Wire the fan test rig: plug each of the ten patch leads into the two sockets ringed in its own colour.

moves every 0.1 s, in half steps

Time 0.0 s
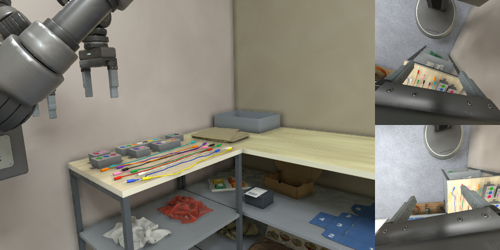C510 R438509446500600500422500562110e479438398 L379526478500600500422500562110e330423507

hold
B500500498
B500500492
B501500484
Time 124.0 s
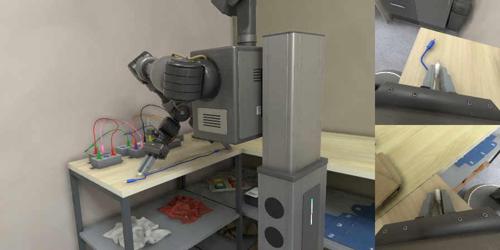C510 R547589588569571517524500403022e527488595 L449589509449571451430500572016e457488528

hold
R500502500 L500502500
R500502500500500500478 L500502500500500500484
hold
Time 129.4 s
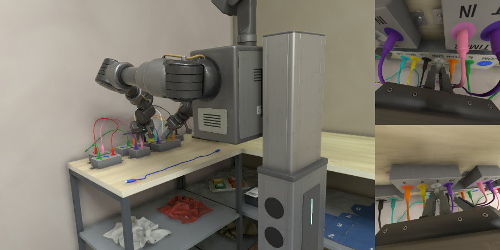C510 R464576605437571532455500410010e552492614 L432576604471570565408500460010e430494510

R500508500 L500510500
hold
hold
hold
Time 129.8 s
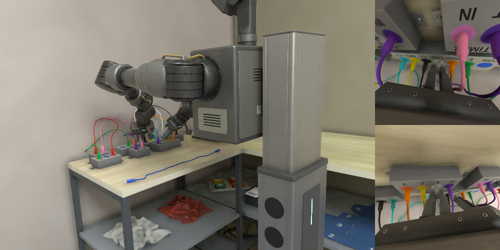C510 R464577605437570532455500410010e553492614 L432577604471570565408500460010e429496510

hold
hold
hold
R500512500 L500510500
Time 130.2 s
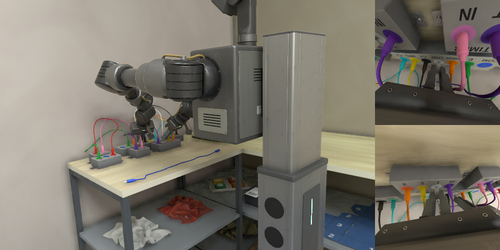C510 R464577605437570532455500410010e553492614 L432577604471570565408500460010e429496510

R500520500 L500518500
R500524500 L500526500
R499528501 L499532501
R499534501 L499538501
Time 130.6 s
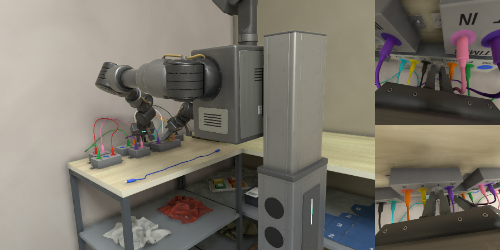C510 R464578605436569533455501411010e553495614 L432578604471569566409500460010e429498510

R499534501 L500536500
R500536500 L500538500
hold
hold
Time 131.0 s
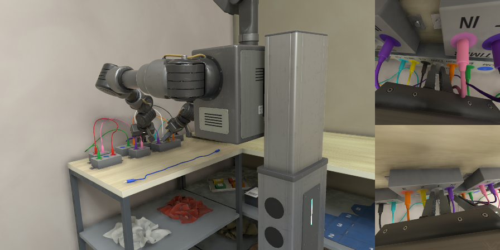C510 R464579605434568534455501411010e553496614 L432579604470568567409500459010e429499510

R500518500e493494496 L500520500
R501504499e496482496 L500504500
R501500499e498480496 L501498499
R501498499498498496510 L501498499496500499510
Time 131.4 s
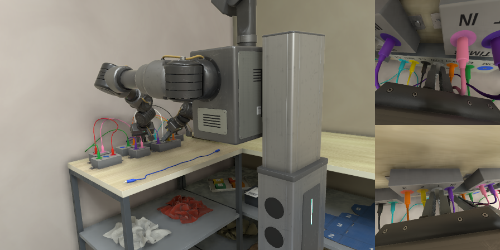C510 R464579605436570532455500411010e553494614 L432579604471570566409500460010e429497510

R501498499499500499509 L501498499499500499509
hold
hold
R501496499 L501496499
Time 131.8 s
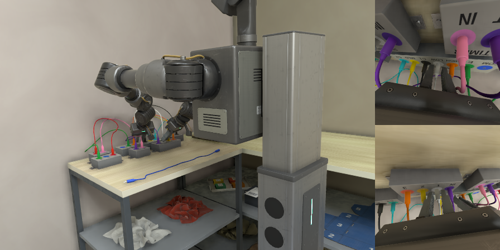C510 R464579605436570532455500411019e553494614 L433578604472571565408500460019e429497510

R511486494 L506486487
R525470487501498499500 L511470473499502501500e489466485
R540450480500496497500 L520450454497506500500e480448474
R551434476497492494500 L528434439494510497500e474434460
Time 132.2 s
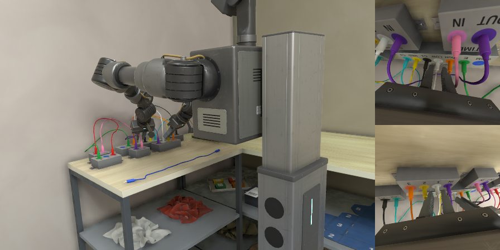C510 R468573603437571531457500410019e555489615 L435573600473571565408500461019e427491507

R557424473495488490500 L535424429490516496500e472424450
R557422473494484486500 L539422425487522496500e475420445
R553422475494480483500 L540422423483528495500
R551428476493476480503 L539428422478530494500
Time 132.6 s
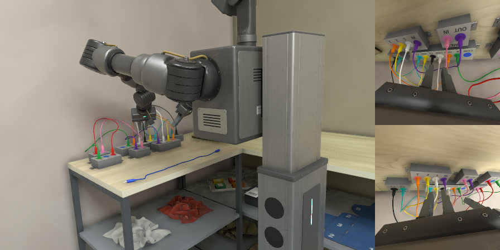C510 R479558598440577522466500406019e566474615 L442558585483577562403499475019e421476496

R546438479493474478500 L538438426477532495500
R542448481495472476500e536442487 L535450429476534497500
R536462481495474476500 L529462435476536497500
R532470483496474478500 L525470436474536498500e500458465
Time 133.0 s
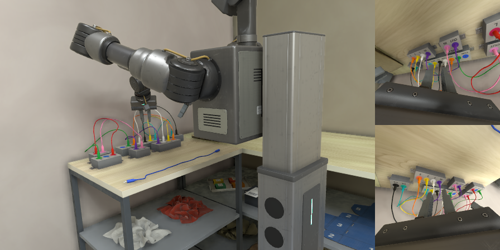C510 R488547594449586509484500401022e573463613 L449547571498586551400499497019e419466486

R530478484497474476500 L520480437475534501500e503462473
R530484484497474476500 L518486438476534503500e505468480
R530492484499474475500 L514492440476534503500e505474483
R529500486500474476500 L507500439475534504500
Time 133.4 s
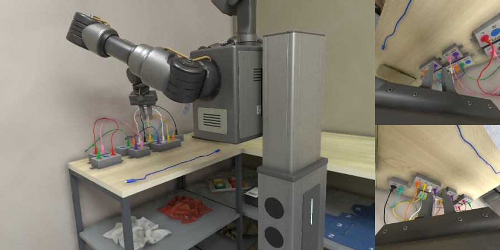C510 R493544591461592500499500400022e574457611 L452544560506592538402499518019e420459481

R526504486503474476500 L501504439476534505500
R526508489503476476500 L497508438476534508500
R528510490503476476500 L493512437478534510500
R529512492505474477500 L488516435478532512500
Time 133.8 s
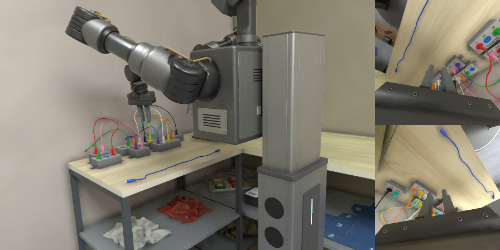C510 R500545588480598496519500402022e569454608 L452545546509598519410500543019e421456480

R529516492506474476500 L483518433478532512500
R529520492507474477500 L480520430478532512500e508484497
R529524492509476476500 L478524429479532514500e507486498
R531526490510476477500 L477526427481532515500e507488501
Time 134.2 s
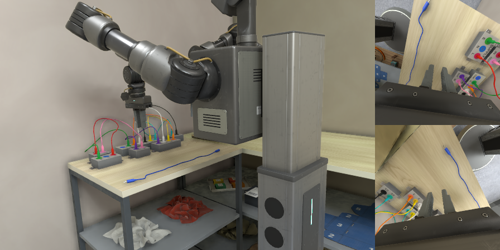C510 R505549587496600499536500407022e562452604 L448549532502600503422500562019e422453479

R533528490510476477500 L477530427481534518500
R535532488512476478500 L478534426483532519500
R538536485513476477500e443500467 L482538424481530521500
R539542481514478475500 L488542424483528522500
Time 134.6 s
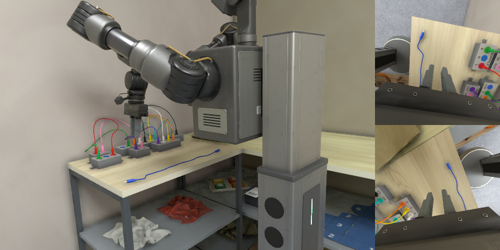C510 R512555585512599507552500414022e553452600 L444556517489599492437500578019e423453480

R541550475517478475500 L499550421483528525500
R544560470519480474500 L512558422481526526500
R546574464519484474500 L523570427483522528500
R545582462520488475500 L531578436486518528500e569574635
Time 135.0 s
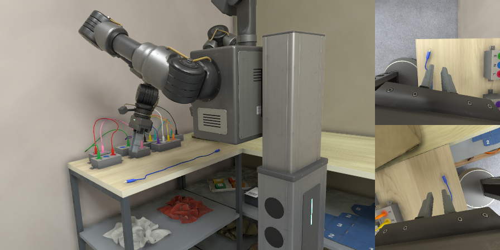C510 R521567579527594522563500422022e536459592 L445567502469594484453500588019e428459495

R531582472516492482500 L526578456488512522500
R519570479511494488500 L519568474491506516500
R508542491505498494500 L509542490
R503516497
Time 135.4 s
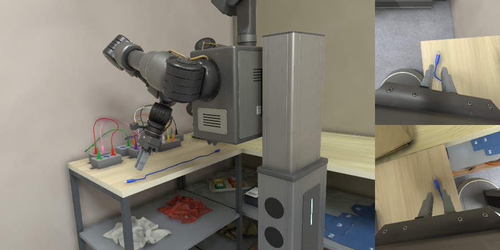C510 R526581574535588531566500425022e523472585 L449581495458588480458500591019e439475514

hold
R500500497500500500500
R500500500
R504502504504500496500 L494502497497500506500
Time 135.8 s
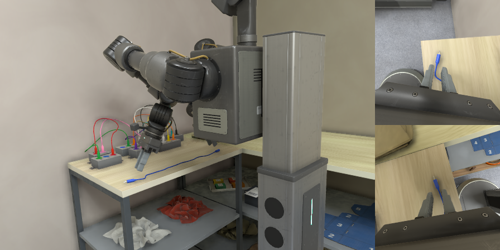C510 R526581574535588531566500425022e522472585 L449581495458588480458500591019e439475514

R513504512512500487500e476512476 L483506492492500517500
R524512519519500479500e461528459 L474514487487500526500
R527522524523500472500e451548450 L469522483485500532500
R522528520520500475500 L472528486486502530500
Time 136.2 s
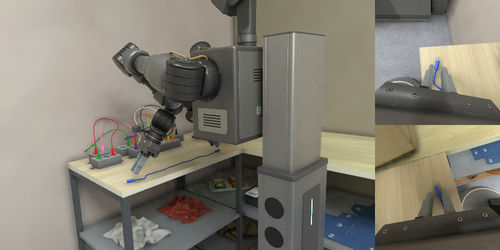C510 R529582577544581539566500425022e516478579 L446583493447581475457500590019e447482521

R513532512517500481500 L483532492490502523500
R507530507512500490500 L493530496494500516500
R503524500505500494500 L497522497
R500514500 L499514499
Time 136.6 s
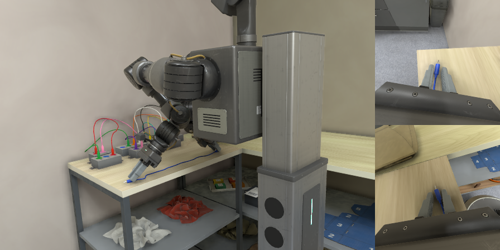C510 R531589579553571547566500425022e511487573 L443589492436571470458500591019e453493527

hold
hold
R500502500500500500478 L500502500500500500481
hold
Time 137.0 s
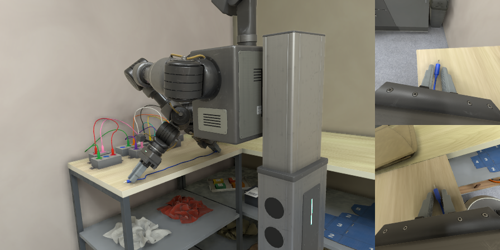C510 R531590579554570547566500425020e510488573 L442590492435570470458500591019e453494527

hold
hold
hold
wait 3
R493490502496500504500 L498488509504500493500
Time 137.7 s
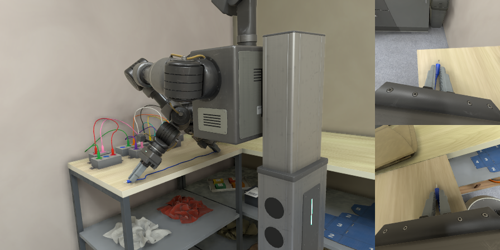C510 R531590579554570547566500425011e510488573 L443590492436570470458500591010e453494527

R485474505493500507500 L495474517508500485500
R473454508489502512500 L491452524510498477500
R466442504488502513500 L490440529511494473500
R459434503485504516500 L489432533515490468500
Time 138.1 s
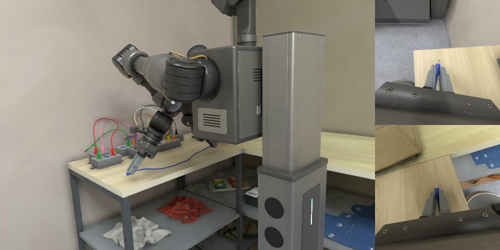C510 R527582580549577542565500424011e515478577 L441582496446580474456500590010e442478518

R455432502484506518500e545418525 L487432535515488465500e418388379
R452434502481510518500e549424523 L485434535517486467500
R449436500481510518500e548436522 L483434536515482468500
R449442497482512516500e545450522 L485440535515480468500e441456381
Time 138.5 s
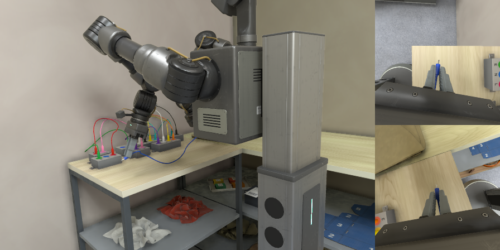C510 R517569581541587529561498421011e524463582 L438568503468593479448501585010e427459494

R449446494482514516500e540458518 L485444532514478470500e442484388
R447450493482516516500 L483448528514474472500e450496400
R446450488482516516500 L481450526514472475500
R446452488484516518500 L483454528514470475500
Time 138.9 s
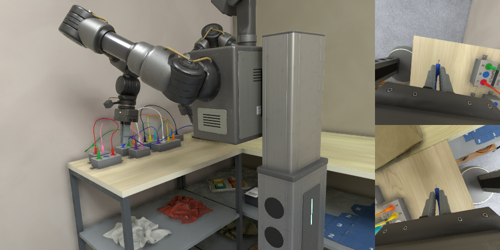C510 R508559579534593517554495416011e532456585 L435558508488598484436505577010e418456473

R447456487484518518500 L484456526513470477500
R444458484484520518500 L483458525513468480500
R441460482482522516500 L481460524512468481500
R437460480484522518500 L483462522512466481500
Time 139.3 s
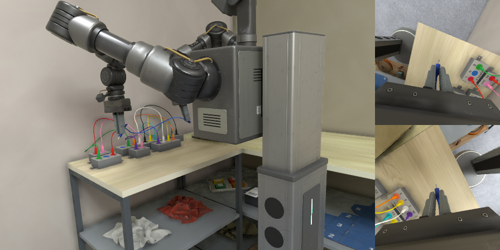C510 R495549576522597500542491410011e536453587 L431549514508600494421510560010e414456462

R434462478484524518500 L483464522512466481500
R429462474484526518500 L481464524510464483500
R425464470484528518500 L478464524509466484500
R418466466484530518500 L478466524508466485500
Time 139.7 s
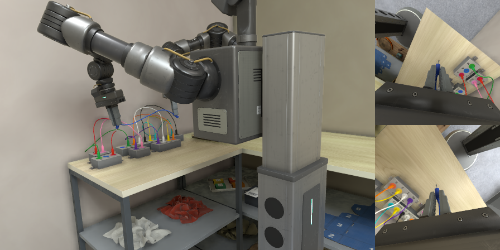C510 R481542571509599487527485405011e536454589 L428541519520598505410516541010e412458454

R411468465485532516500e480512490 L480470525508466485500e496504480
R406472466487534515500e472516483 L477474528505468486500
R404476472489536515500e469518480 L474478528502470489500
R402482483494536516500 L473484532502468491500
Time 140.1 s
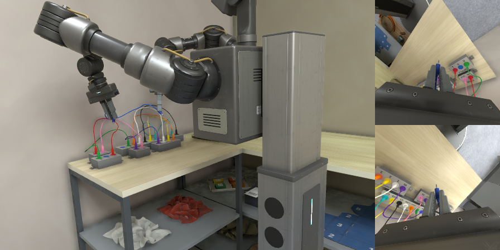C510 R463536564495597477507477403011e530458585 L423536524527595514405524520010e411459452

R401486496498538517500 L472488537503466494500
R403488512502536515500 L468490538506466500500
R406492526506536517500 L465492541507464504500
R413496540511534515500 L465496541509464508500
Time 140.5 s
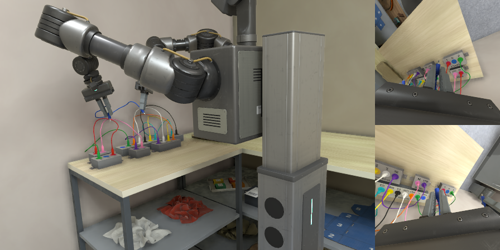C510 R443533566479596480484477404011e522462578 L417534532524594523403525498010e410461454

R420502546515534516500 L467502540510464512500
R426508552518530516500 L468506541513464515500
R433514553519528517500 L471514538515466516500
R440520551521526519500 L473522535518468519500e494514497
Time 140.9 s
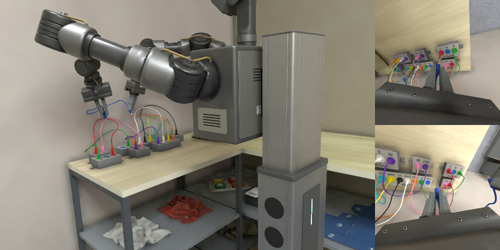C510 R428534575467594496466484407011e515468571 L410535540509593534405518476010e409463454

R446530548522524520500 L478530534520472523500
R453542543525520523500 L482540529522474523500
R461554537527518524500e495536514 L486552525524478524500
R467570530525514526500e500546527 L487568520527480524500
